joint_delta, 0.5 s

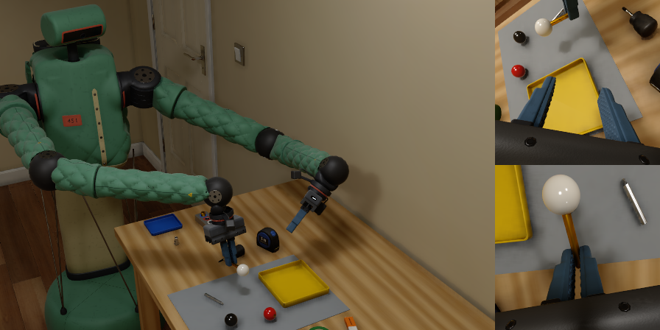R joints 88 -4 -92 58 77 -76 54, 939 281 73, 26 7 -96, 18 -98 -2, 8. L joints 62 47 -40 65 -77 91 -114, 946 468 142, 11 -70 -70, -77 38 -51, 50. Torso joints 585. Camera 2347 -207 1117, -84 32 -44, 37 93 -2

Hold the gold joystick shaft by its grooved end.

R492569510586518562301492
